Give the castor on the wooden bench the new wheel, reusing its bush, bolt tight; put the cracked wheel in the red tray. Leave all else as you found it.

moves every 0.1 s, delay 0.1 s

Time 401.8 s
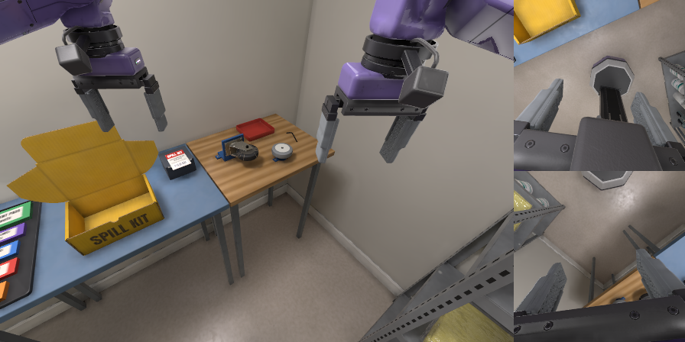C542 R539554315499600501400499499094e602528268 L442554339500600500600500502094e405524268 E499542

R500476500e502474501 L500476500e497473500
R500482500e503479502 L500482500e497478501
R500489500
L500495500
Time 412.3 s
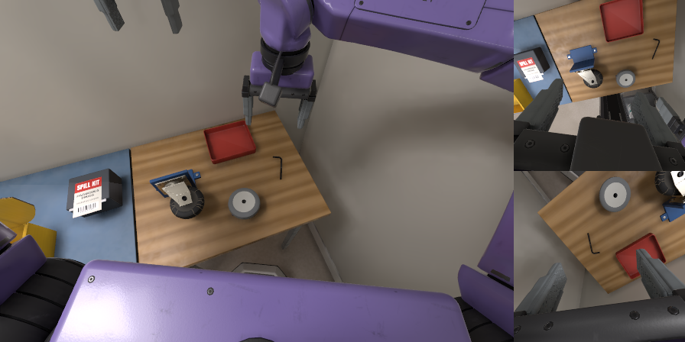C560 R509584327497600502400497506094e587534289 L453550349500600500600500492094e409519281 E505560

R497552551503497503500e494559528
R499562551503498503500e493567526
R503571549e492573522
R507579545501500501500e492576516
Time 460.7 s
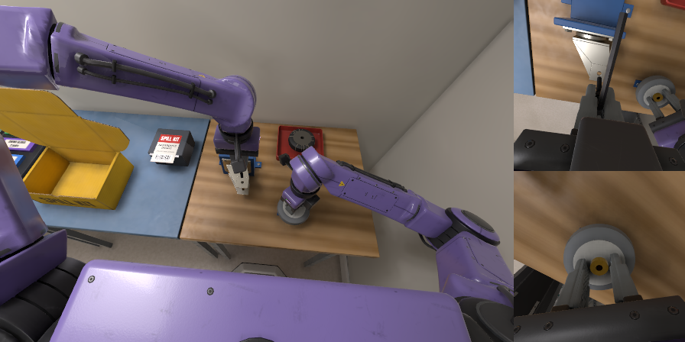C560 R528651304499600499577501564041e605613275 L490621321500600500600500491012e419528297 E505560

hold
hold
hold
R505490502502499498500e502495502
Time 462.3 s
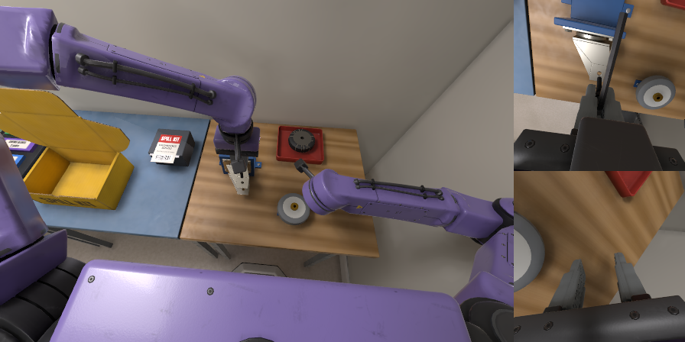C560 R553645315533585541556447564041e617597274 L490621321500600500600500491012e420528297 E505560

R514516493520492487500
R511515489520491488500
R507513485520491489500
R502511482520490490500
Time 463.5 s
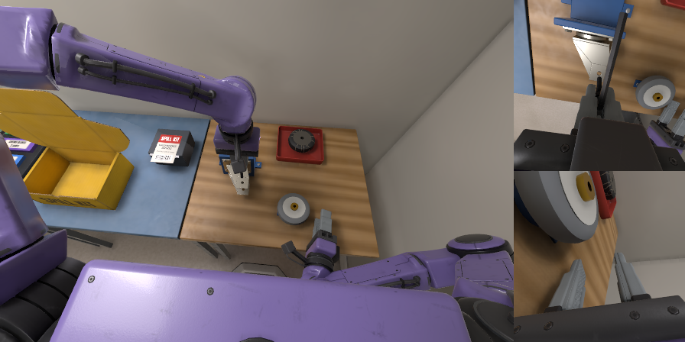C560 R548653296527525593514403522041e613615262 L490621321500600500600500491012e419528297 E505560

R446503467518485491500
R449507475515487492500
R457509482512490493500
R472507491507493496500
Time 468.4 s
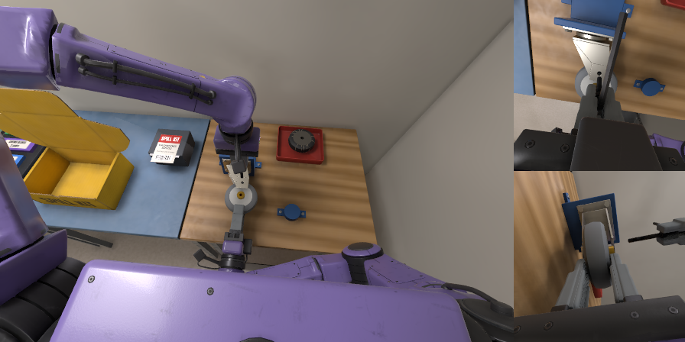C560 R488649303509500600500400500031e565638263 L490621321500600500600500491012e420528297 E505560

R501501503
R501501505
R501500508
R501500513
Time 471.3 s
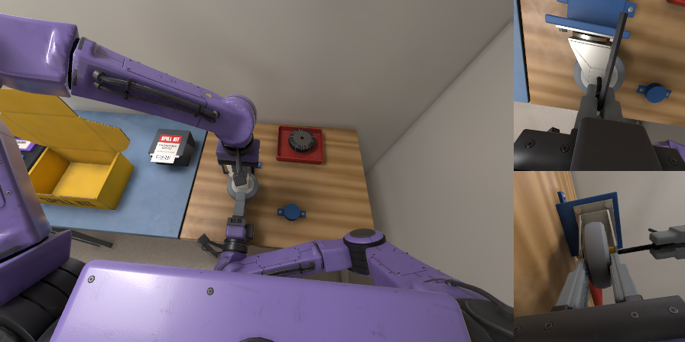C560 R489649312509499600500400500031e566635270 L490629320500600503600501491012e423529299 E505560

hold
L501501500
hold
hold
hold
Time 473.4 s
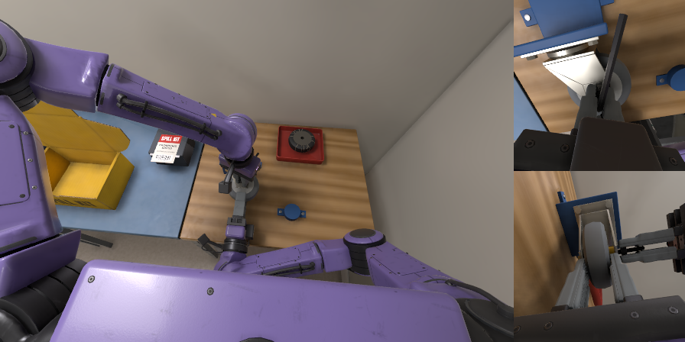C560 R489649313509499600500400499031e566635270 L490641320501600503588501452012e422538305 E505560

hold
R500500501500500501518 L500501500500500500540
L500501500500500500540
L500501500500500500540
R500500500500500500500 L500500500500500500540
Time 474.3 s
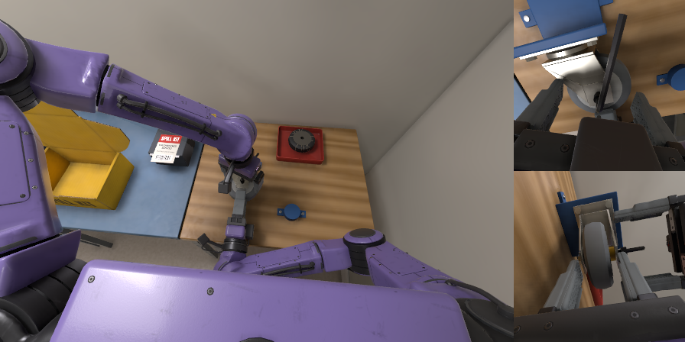C560 R489649313509499600500400499049e566634270 L490641320501600503587501451094e422539305 E505560

R500500471500501501500 L524481506497500500500e513499503
R512501463498503505500 L538478510e526500506
R527502464497507511500 L547483510e536503508
R543503471496510517500 L550491497499498500500e542500506
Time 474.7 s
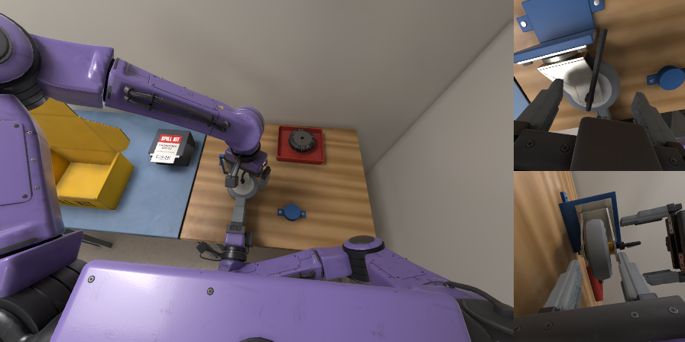C560 R490649306510500600501400500049e566637265 L496637322501600501587500451094e426538306 E505560

R553503479495513520500e535510462 L548496481500496500500e542496501
R560500486496514521500e541506459 L532499463500494500500e531489495
R563498490496515521500e544502460 L514499452500494500500e518484491
R565496494498515522500e546496464 L489499452500494499500e497481488
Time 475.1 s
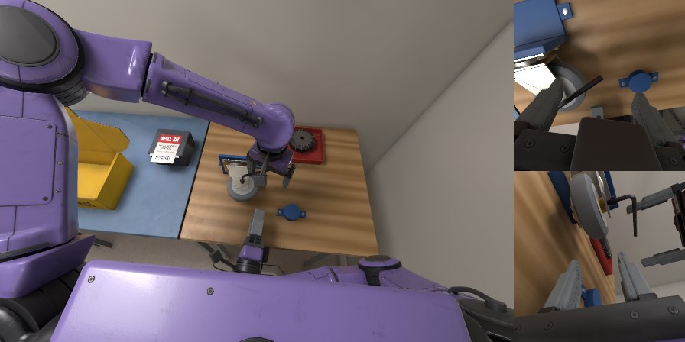C560 R504650298520509598521402504049e576640254 L510635318500600500589500454094e439537306 E505560

R566494499498515522500e546490471 L469500460500494499500e480481487
R567493504499516522500e546485479 L454500481500493499500e464486488
R566491509499516521500e545481483 L448501501500493500500e455493490
R565490514499516521500e544477492 L455500525499494500500e457502495
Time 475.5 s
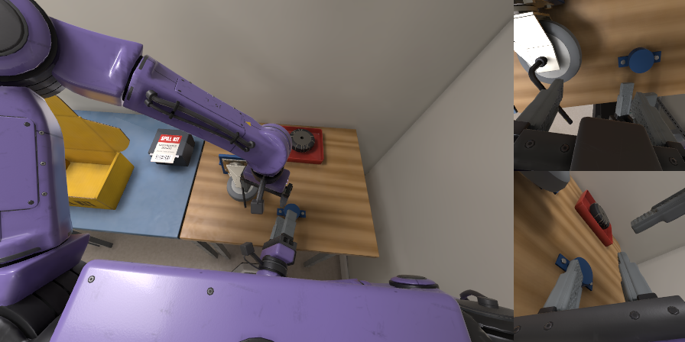C560 R525648297532518593544410502049e591638245 L504635306501600501592500460094e435531303 E505560

R563489518499516521500e543473500 L467501541499494501500e467509500
R559488523498516521500e539472504 L488501552500494501500e488514506
R555488527497516521500e535471510 L509501554500493501500e510515512
R547489533495516521500e530470517 L531501544500493501500e530514514
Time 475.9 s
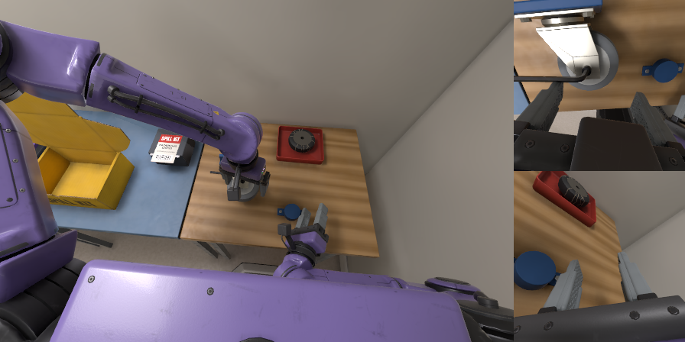C560 R545645302541528586564423495049e606630244 L493635315501600500594499466094e424533302 E505560

R539489536494515522500e525470524 L546500529500494500500e543511513
R529489538492513522500 L553500505500494500500e548505508
R520488538490511522500 L550500484501494500500e545498501
R510485537488508522500 L535500464501494500500e534490495
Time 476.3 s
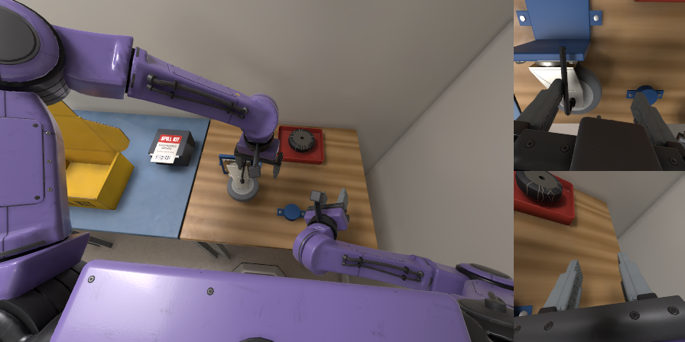C560 R558642312546544577579439487049e614620249 L504635326500600499596500473094e434537306 E505560

R503482535487505522500 L517500452501494499500e519484490
R496479532486502522500 L492500451500494499500e499479487
R491477529486499522500e500490518 L471500459500493499500e482479486
R487477526486497522500e501487520 L455500478500493500500e467483488
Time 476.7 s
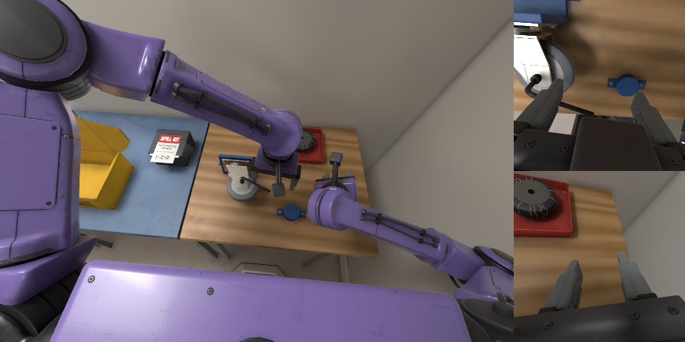C560 R561637324539564566590458488049e615616256 L512635314500600500598500480094e443533304 E505560

R484477524486496522500e501483522 L448500498500493500500e457490490
R481478522485495522500e499484522 L453500521499494500500e458500495
R480479521485494522500e498485522 L463500539499494500500e466508501
R478480520485494522500e496486522 L484501551499494501500e485514507
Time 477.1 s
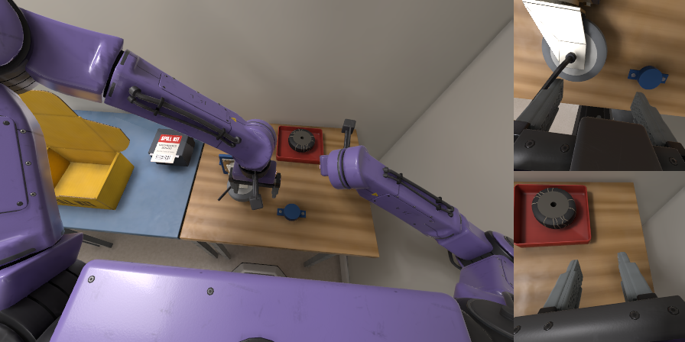C560 R557630333520581556598479496049e616611263 L498635311501600501599499487094e431529301 E505560

R477481519485493521500e495486521 L505501555500494501500e506517513
R476481518485493521500e494487521 L528501546500494501500e527516515
R476481516486493522500e494487520 L544500531501494500500e540513513
R476482515486494522500e494487519 L552500508501493500500e546507507
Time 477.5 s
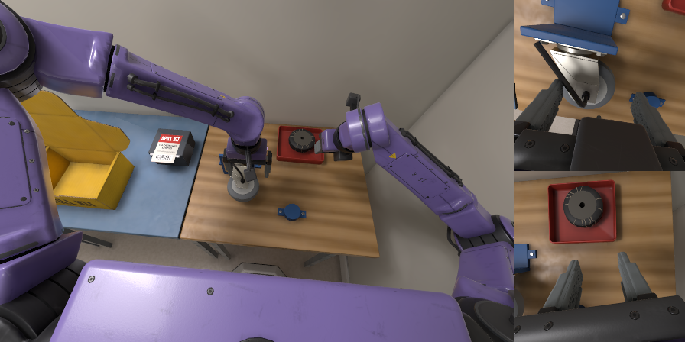C560 R550624339497591542600502504049e614607270 L496635326500600500600500494094e430534304 E505560

R475481513486494522500e494487518 L551500486501493500500e544501501
R475481512486493522500e493487517 L537499465501494500500
R475481511486493522500e493487516 L519500453500494500500
R475482511486493522500e493487515 L494500451500494499500
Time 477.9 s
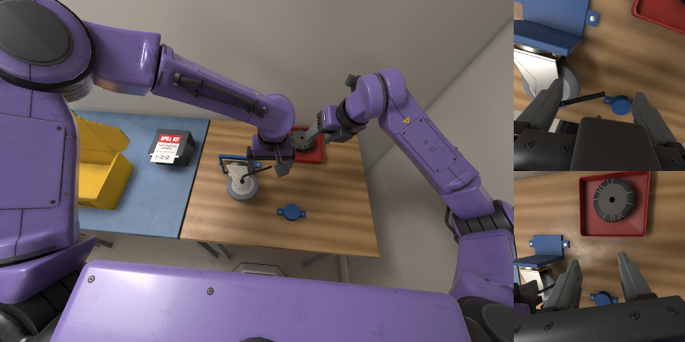C560 R543618343476593529597523508049e612602276 L510635327500600500600500501094e444535305 E505560

R474481510486493522500e492488515 L474500458500493499500
R474481510487493522500e492487515 L456500475500493499500
R473481510487493522500e491488515 L448500494500493500500
R475481510487494521500e490488515 L451500518499494500500
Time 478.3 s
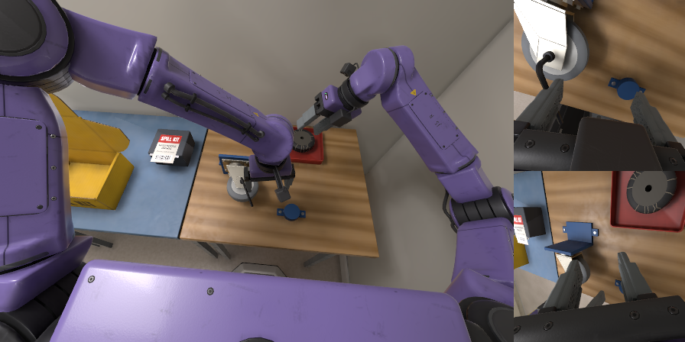C560 R534611347450586510586550510049e609598282 L506636312501600501600499508094e441528301 E505560

R478482509488494520500e489492513 L461500537499494501500
R485487506491496515500e491496509 L481501551499494501500
L501501555500494501500
L524501547500494500500
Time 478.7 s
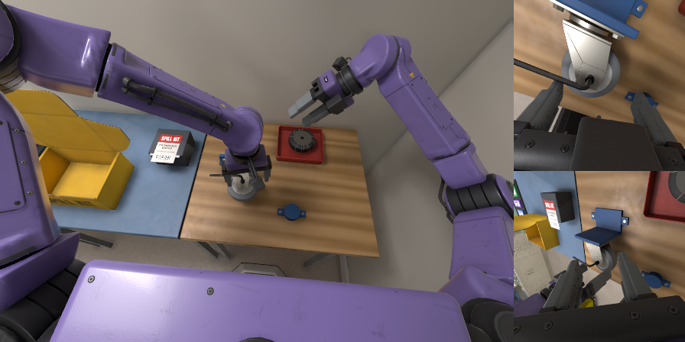C560 R527606350432573495573568507049e607595286 L494635321501600500599499515094e431529301 E505560

L541500533501493500500
L551500510501493500500e543511508
L551500489501494500500
L539500468501494500500
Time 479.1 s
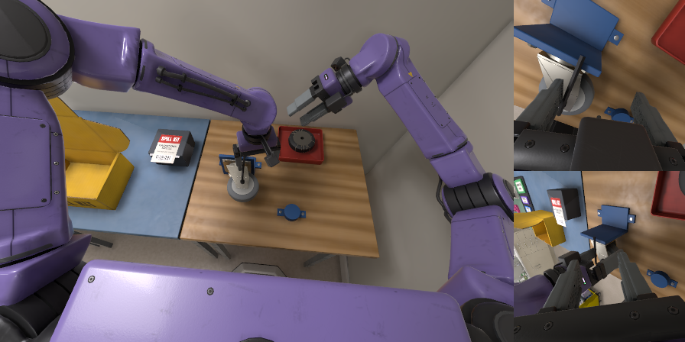C560 R526605350430571493571571506049e606595286 L503636333500600500597500523094e439533304 E505560

L521500456500494500500
R499499499 L497499451500494499500e503478484
R499499499 L476499456500493499500e486477484
L457500472500493499500e471480486
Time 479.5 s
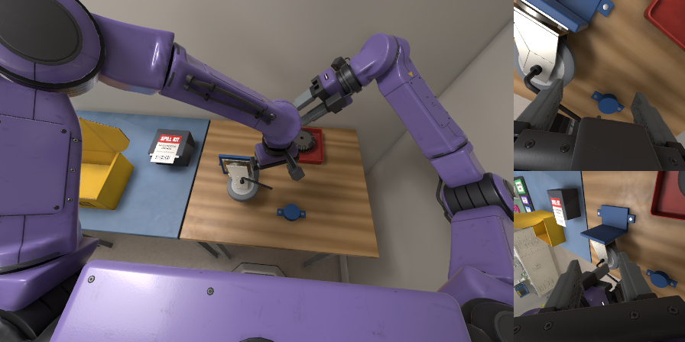C560 R526605350430571493571571506049e606595286 L512636324500600500596500528094e448530302 E505560

L448500491500493500500e462486490
L449501515499494500500
L458500533499494500500
L477501548499494501500
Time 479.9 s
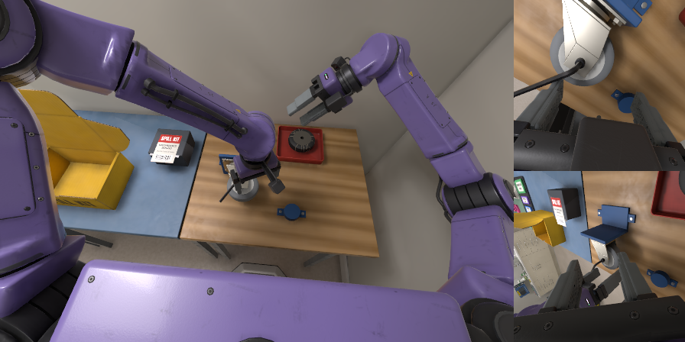C560 R526605350430571494571571506049e606595286 L500636316501600501594499535094e438525298 E505560

L497501554500494501500e499518514
L521501549500494501500e519521517
L539500536501494501500e532520515
L549500514501493500500
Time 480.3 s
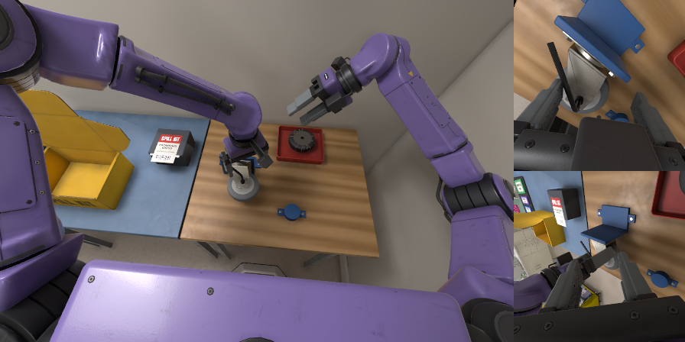C560 R526605350430571494571570506049e606595286 L494636332500600500591500542094e435530302 E505560

L551500493501493500500
L539500471500494500500
L524499456500494500500
L500499451500494499500e504477483
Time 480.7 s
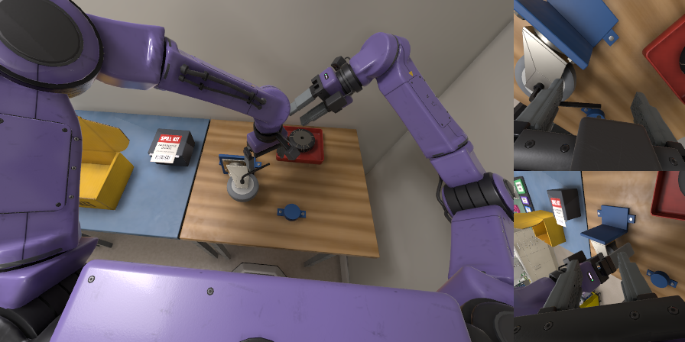C560 R526605350430571493571571506049e606595286 L509636333500600500587500549094e447532303 E505560

L478500454500493499500e489475482
L458500469500494500500e473478486
L447501487500494500500e464484489
L447500511500494500500e461494496
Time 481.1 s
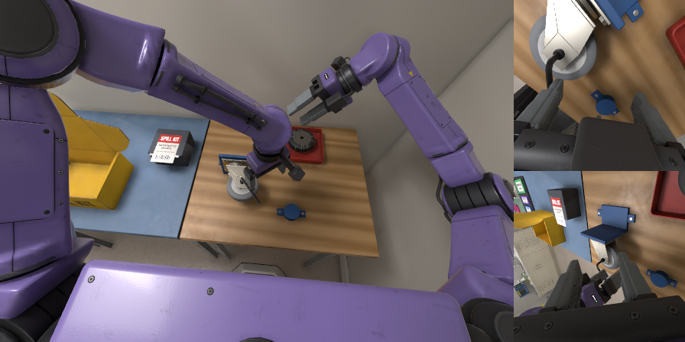C560 R526605350430571493571571506049e605595286 L505636319500600501584499555094e446525298 E505560

L455501531499493500500e465503503
L474500547499493500500e479513511
L491501552499494501500e494518515
L501501541500496501500e502516513
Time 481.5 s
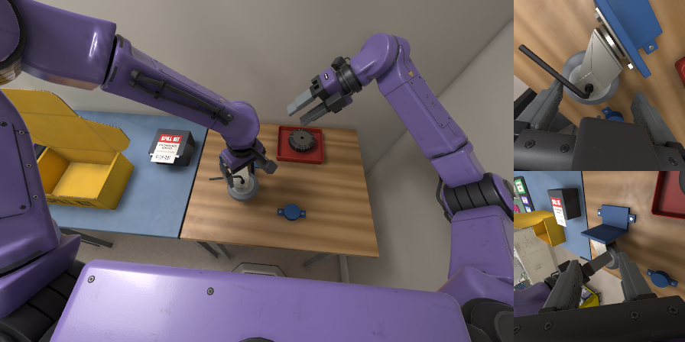C560 R526605350430571494571571506049e606595286 L491636325501600500580499561094e435525298 E505560

hold
L502500508
hold
hold
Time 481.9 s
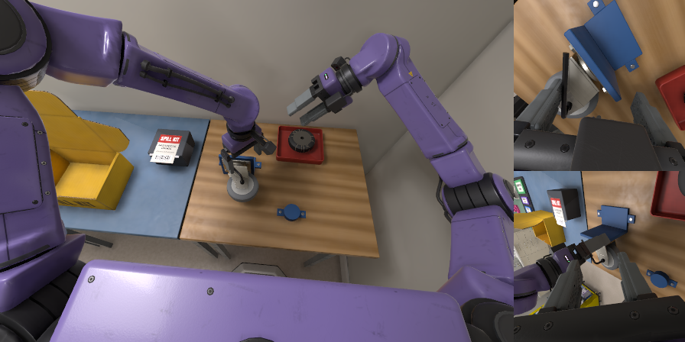C560 R526605350430571493571571506049e606595286 L491636335500600500577500563094e435529301 E505560

hold
L492500493
L484500485500499500500
L477500478
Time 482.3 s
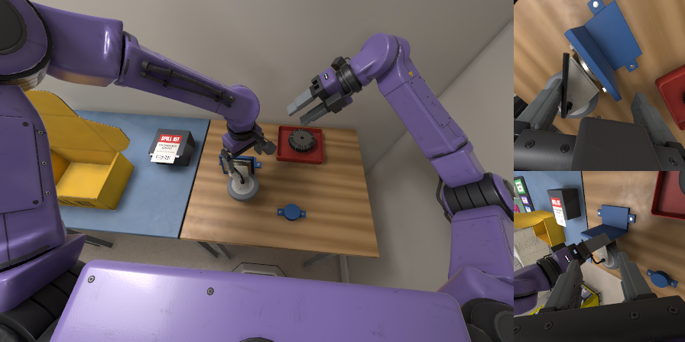C560 R526605350430571493571571506049e606595286 L491636335500600500577500563094e435528301 E505560

L477499478
L483499484
L491500491
hold
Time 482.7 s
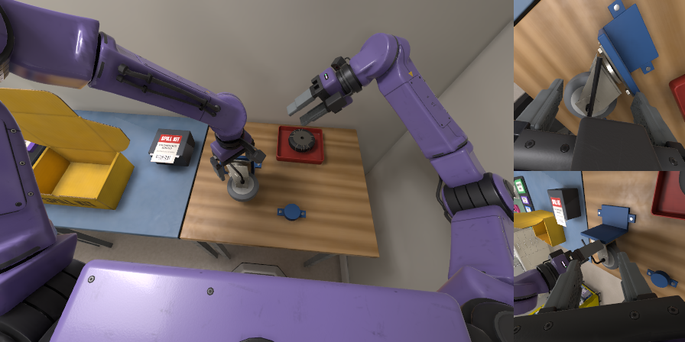C560 R526605350430571494571571506049e606595286 L484636329500600501577499564094e431524297 E505560

hold
hold
L500500500500500500460
L500500500500500500460
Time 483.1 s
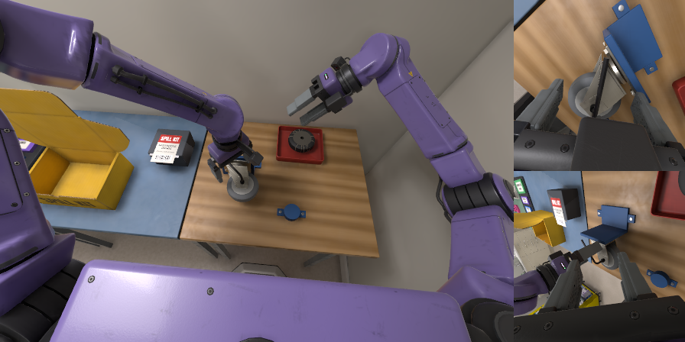C560 R526605350430571493571571506049e606595286 L483636328500600500577500564094e430524296 E505560

L500500500500500500460
L500500500500500500460
L500500500500500500461
hold
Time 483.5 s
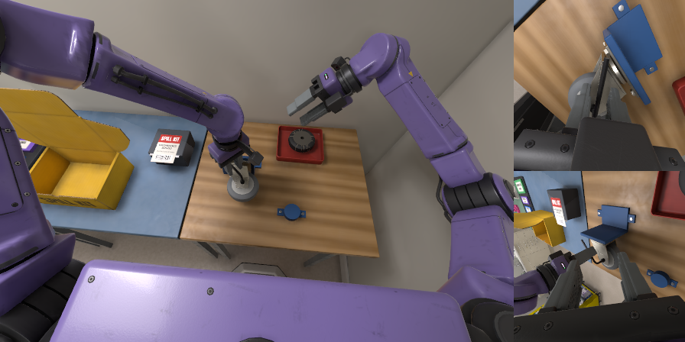C560 R526605350430571493571571506049e606595286 L483636328500600500577500564013e431524297 E505560

hold
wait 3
L502499501500507500500
L504499503500515500500e494508505
L506500504500521500500e492511508
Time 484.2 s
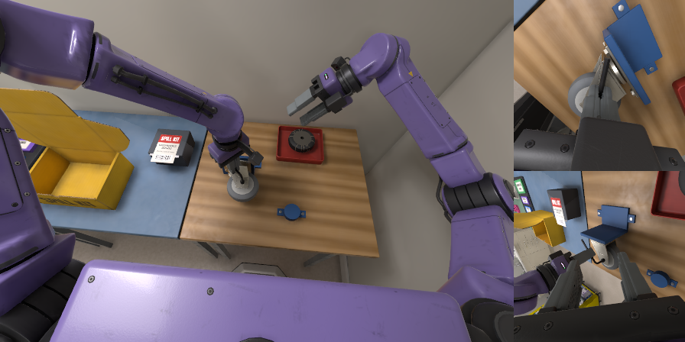C560 R526605350430571493571571506049e606595286 L483636328500600500577500563005e430524297 E505560

L507500504500524500500
L508500504500524499500
L508500503500524499500
L508500502500524499500
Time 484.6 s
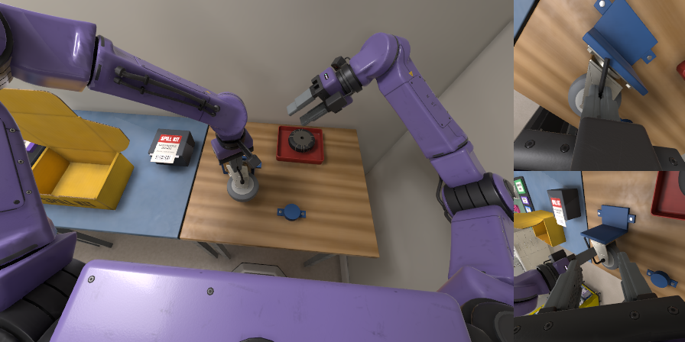C560 R526605350430571494571571506049e606595286 L485636329500600500589500546005e428527299 E505560

L508500502500524500500
L508500501500524500500e496511507
L508500501500524500500
L509500500500525499500
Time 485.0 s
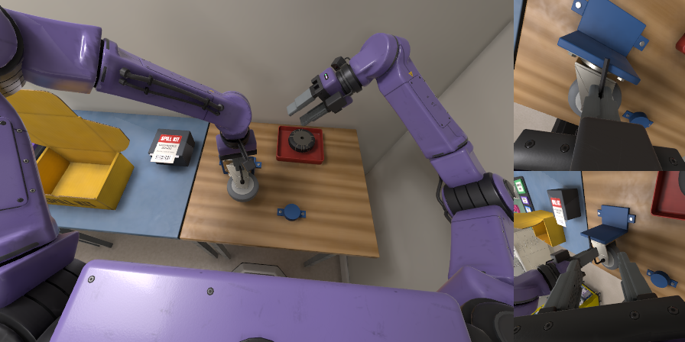C560 R526605350430571494571571506049e606595286 L488636330500600500598500518005e428530301 E505560

L509500500500525499500
L509500499500526499500
L509500499499526500500
L509500498499526500500e497512507
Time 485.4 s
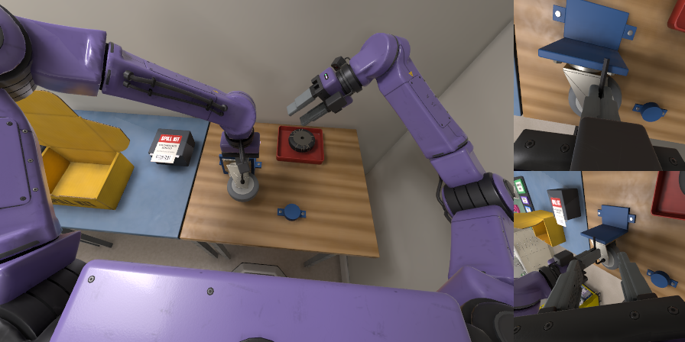C560 R526605350430571494571570506049e606595286 L491636330500600501600500492005e427533303 E505560

L509500498499525500500e497513507
L507500498499519500500
hold
hold
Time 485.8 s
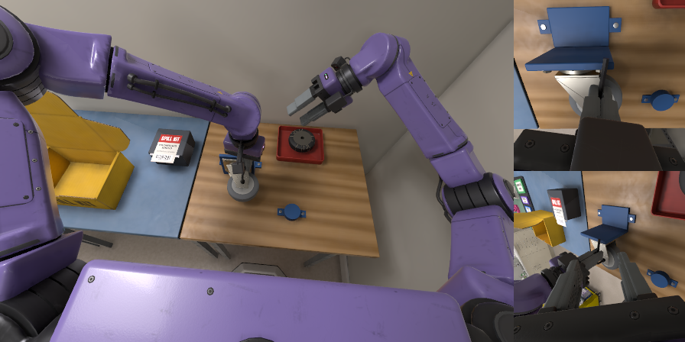C560 R526605350430571494571570506049e606595286 L493636330500600501595500469005e427536305 E505560

hold
hold
hold
L501502501499498499500
L499502501499492499500
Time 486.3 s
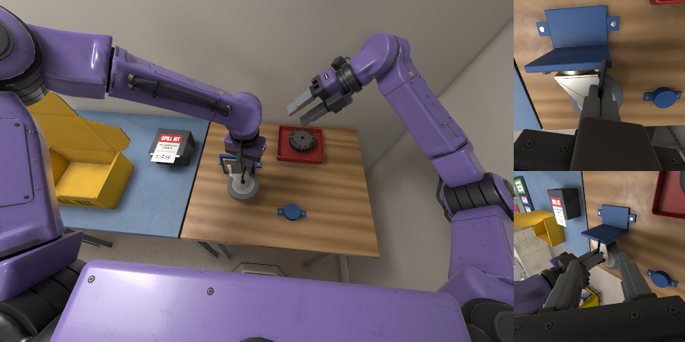C560 R526605350430571494571570506049e606595286 L493636330500600501594501466006e427536305 E505560

L497502502499487499500
L496501502499486500500
L496497502499488500500
L498492501500492499500
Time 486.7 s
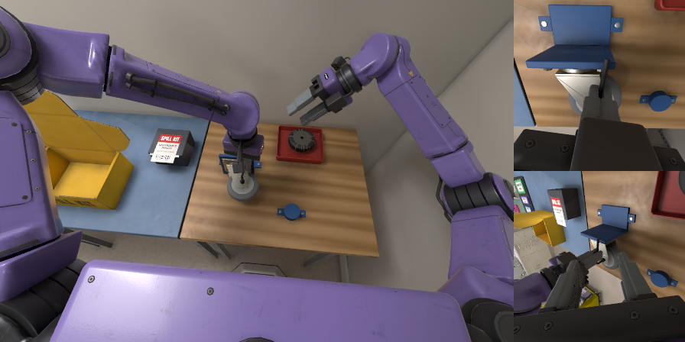C560 R526605350430571494571571506049e606595287 L492636330501600500597500474005e427535304 E505560

L500487500501495495500
R498500498500500500481 L503485498501495489500e475499493
R489503492e503498498 L505486496500493483500e463505492
R477506484500500501500e502502497 L506487494499492478500
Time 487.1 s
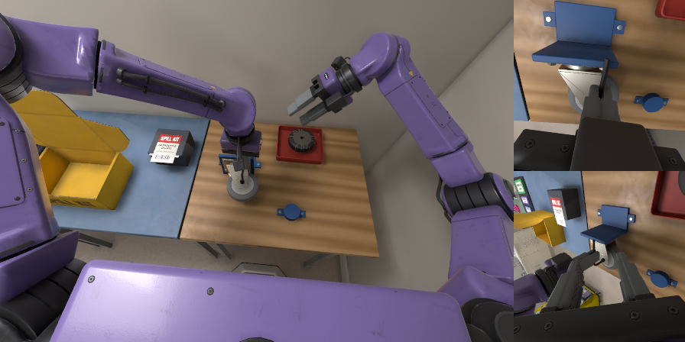C560 R526605350430571493571571506046e606595286 L492633330503600500598497483005e424533302 E505560

R466509476e500507497 L506488494499491476500
R460510472500500502500e496513497 L506488494499492475500
R457511471 L507488493499492475500
R457512473 L507487493499492475500
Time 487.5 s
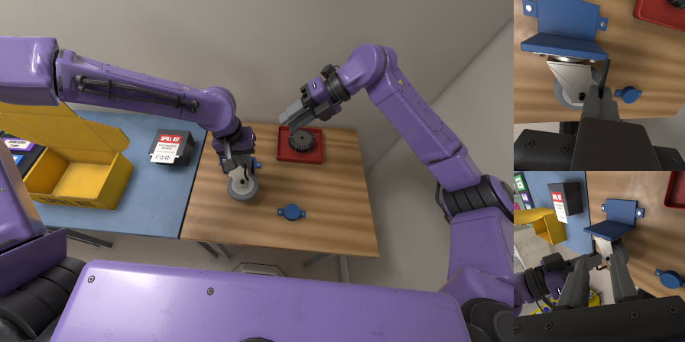C560 R519607345429570494570571506030e606596285 L494629328525597501596475491005e410537299 E505560

R460513475500500500500 L507486494500491475500
R466512477500500498500 L506486494500491474500
R478509484 L506486494500491474500
L505486494499491476500e464530481
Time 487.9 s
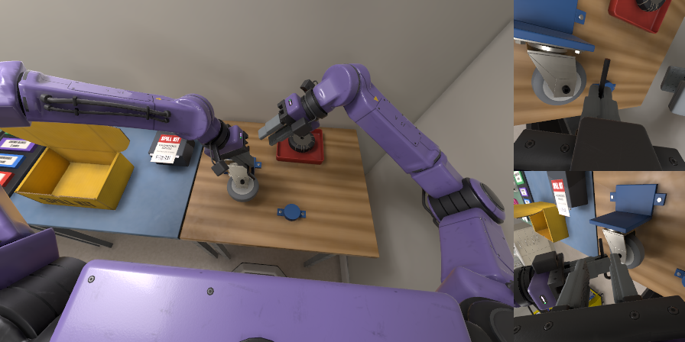C560 R504611336429570494570571506030e602601286 L496625326553584505585447501005e397543294 E505560

L504490495500494483500e475523486
R500500499 L503494497500497490500e485513491
L502498499500499496500e495506497
hold
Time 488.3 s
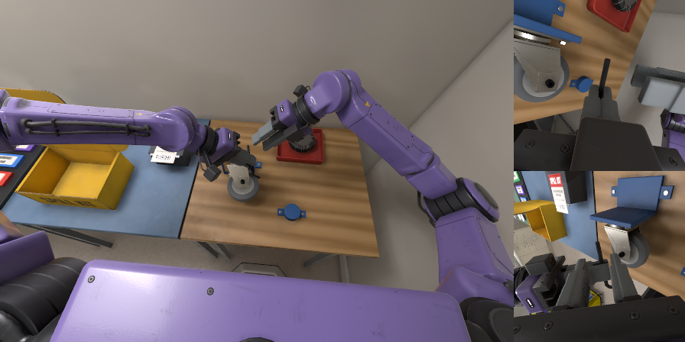C560 R502613333430571494571570506030e602601287 L498621325570571509571430507005e388550289 E505560

hold
R500500500
R497503500
R493508500
R488513499500499500500
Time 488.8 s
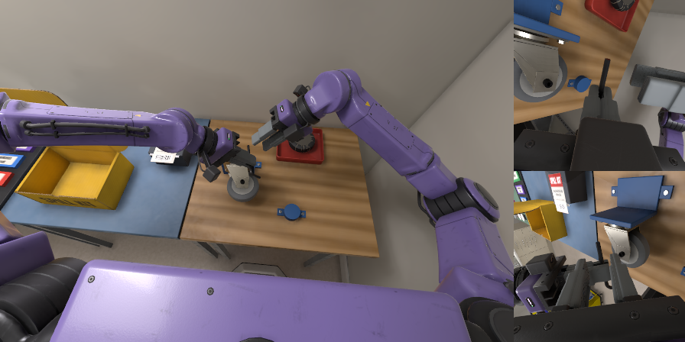C560 R501612333430571494571570506030e601601287 L498621325570570509570429507005e388551289 E505560

R485516499
R484516499
R485515499
R488512499500500501500
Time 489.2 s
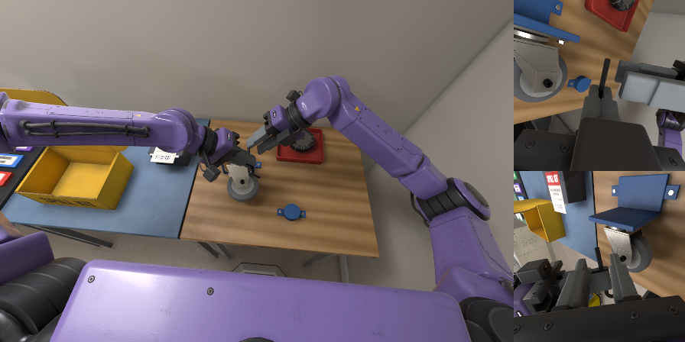C560 R497617333430571493571570507030e599603287 L498621325570570509570429507005e387551289 E505560

R493508499
hold
hold
hold
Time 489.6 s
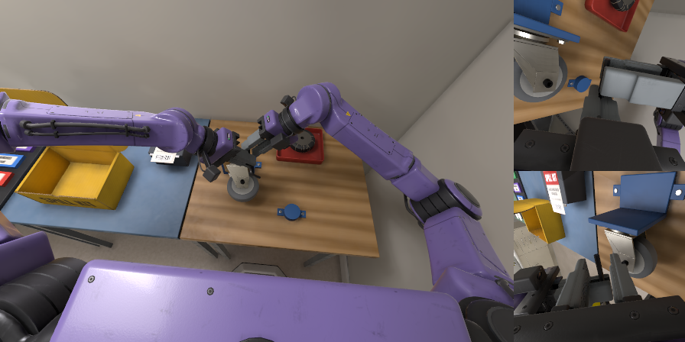C560 R494620333429570493570571507030e597605287 L498621325570570509570429507005e388551289 E505560

R500500500500500500470
hold
R500500500
hold
